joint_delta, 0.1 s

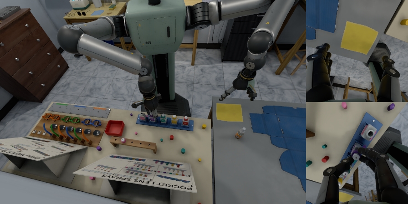R joints 114 17 -119 111 -62 14 -20, 462 -55 857, 0 0 -100, -92 -38 0, 10, tips 0 -16 144, 23 11 147, 0 12 147, -23 85 142. L joints 138 68 -141 121 -77 11 -131, 419 393 890, -1 0 -100, 4 -100 0, 126, tips 0 76 145, 23 -74 147, 0 -74 147, -23 -74 147. Torso joints 649. Base. Camera 916 24 1557, -60 -9 -79, 1 99 -12

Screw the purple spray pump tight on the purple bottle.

R470509534487462486788490t500508497i500494497m500493497r500505497 B500500500
